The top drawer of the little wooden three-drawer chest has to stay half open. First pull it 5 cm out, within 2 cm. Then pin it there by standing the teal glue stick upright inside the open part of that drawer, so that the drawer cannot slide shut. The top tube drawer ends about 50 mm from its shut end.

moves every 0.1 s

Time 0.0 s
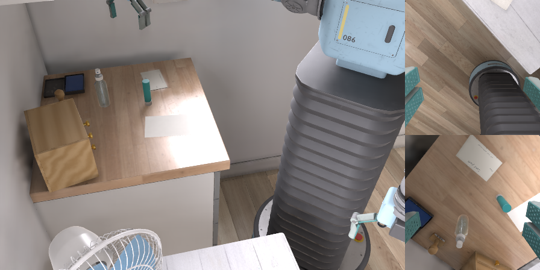C542 R440650552500600500585500447120e499598542 L589672355500600500416500554120e620633404

hold
R500501500500501500500
R497507497498504502500
R492518493495509504500
R487530487490515506500
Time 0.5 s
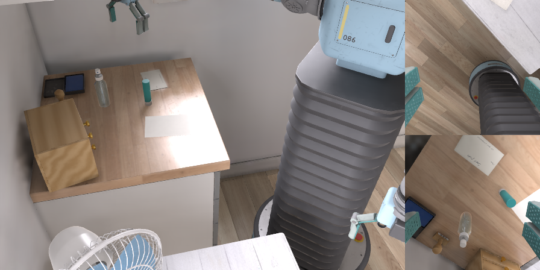C542 R438655550496600496579500439120e500599544 L589672355500600500416500554120e620633404

R484541479485522507500
R481548468479530507500
R481552456473536506500
R483552444465543503500
R486544432458548499500
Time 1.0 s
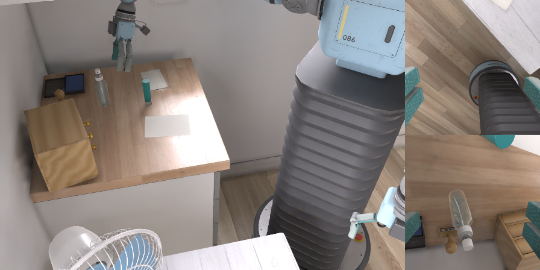C542 R430678532478592466538476411120e502611552 L589672355500600500416500554120e620633404

R490533426452551493500
R495522421445554487500
R500510421441553481500
R505500428439551475500
R509491436437546471500
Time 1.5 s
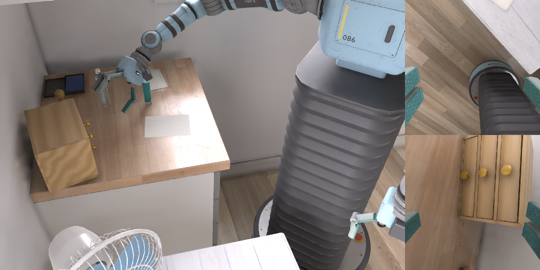C542 R429688494446551433454416472120e508633558 L589672356500600500416500554120e620633404

R512486447439541469500
R513486457443535469500
R514486466449529471500
R513487475457523476500
R512490483466517480500
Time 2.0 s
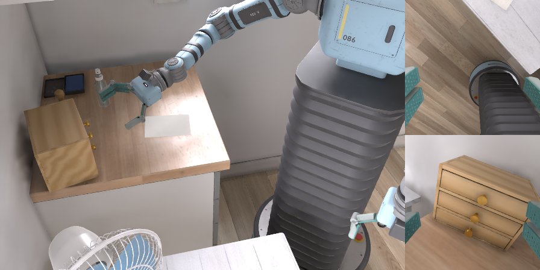C542 R436681474422522441437478575120e516652554 L589672355500600500416500554120e620633404

R509493489476511486500
R506496494486506492500
hold
R500500500499500500500
hold
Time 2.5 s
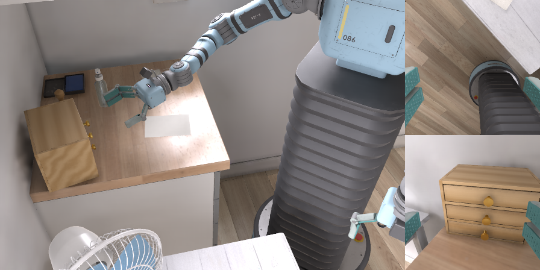C542 R437679471419519444443499582120e518656552 L589672355500600500416500554120e620633404

hold
R492503499500503501460
R483506498499506501460
R473510497498510501460
R468513496498511502460
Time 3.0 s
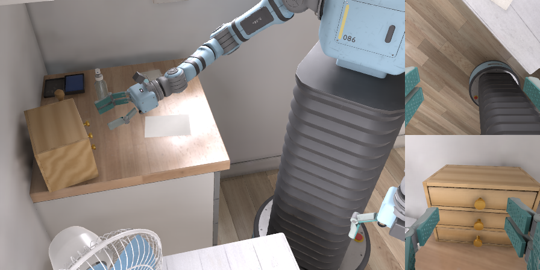C542 R429682471414517452451499587073e519662544 L589672356500600500416500554120e620633404

R470511493498509501460
R478506492499505500473
R487502494
R492501497
R496500499
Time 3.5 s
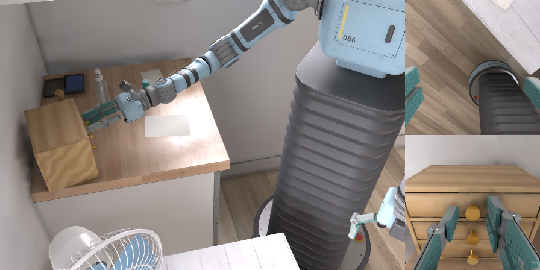C542 R420685468411516457456500590036e518665530 L589672355500600500416500554120e620633404

hold
hold
R501500500500500500464
hold
hold
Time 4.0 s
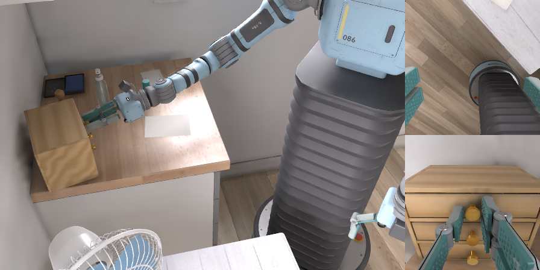C542 R420685468411516457456500590017e518665529 L589672355500600500416500554120e620633404

hold
hold
hold
hold
R500503501
R502506501
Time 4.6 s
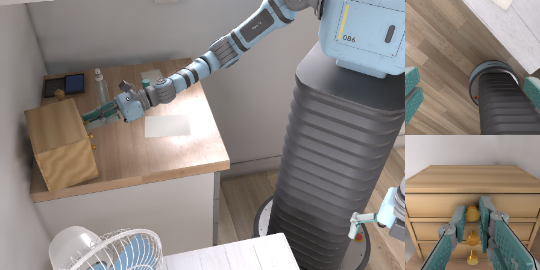C542 R420685468411515457456501590017e518665529 L589672355500600500416500554120e620633404

R508505505501500499500
R515505508502500498500
R518504510502500497500
R518503510502499497500
R516503509502499497500
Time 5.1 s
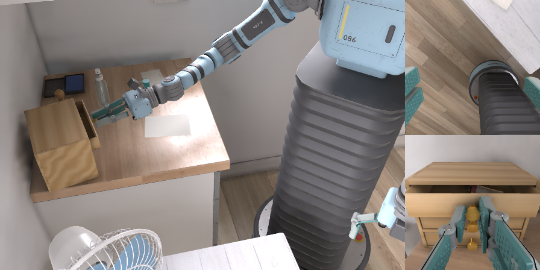C542 R427685471411517458457500590017e520665537 L589672355500600500416500554120e620633404

R514503508501499497500
R512503507
R510502505501500498500
R506501504
R503500502
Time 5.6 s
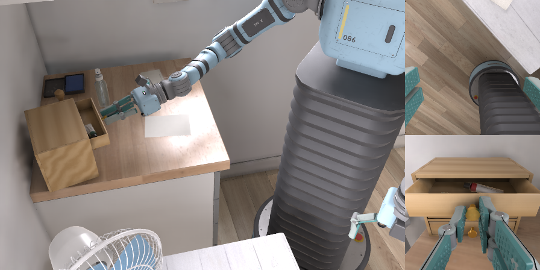C542 R432685474412520458457500590017e521664543 L589672355500600500416500554120e620633404

hold
hold
hold
R501500501501500500525
hold
hold
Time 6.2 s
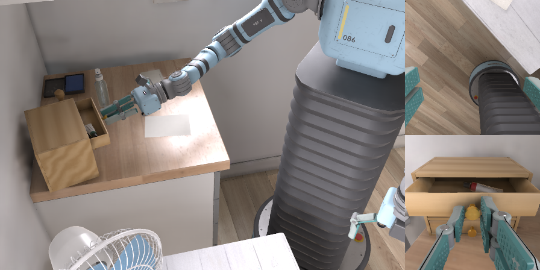C542 R432685474412521458457500590027e521664544 L589672355500600500416500554120e620633404

hold
hold
hold
R505499502500500500516
R513497507
R518496514499504500500
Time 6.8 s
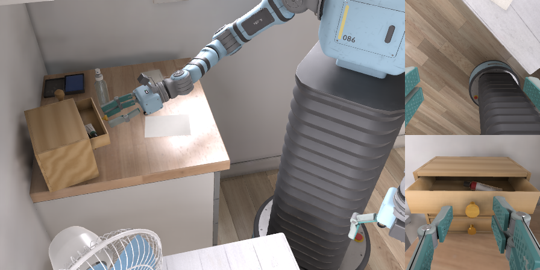C542 R434684475412521458457500590058e521663547 L589672355500600500416500554120e620633404

R520497523499511499500
R518498529500517499500
R516499530500519500500
R515499529500520500500
R515500530500521500500
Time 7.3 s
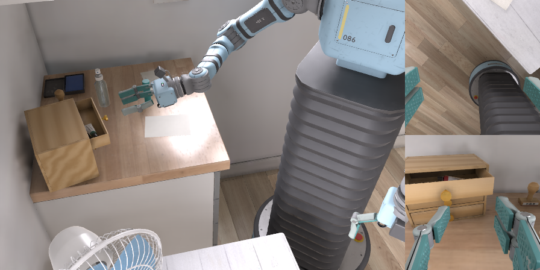C542 R444683488404522482481501598058e526663552 L589672355500600500416500554120e620633404

R515500531500521499500
R515500531500521499500
R515499531500521500500
R515499531500521500500
R515499531500522500500
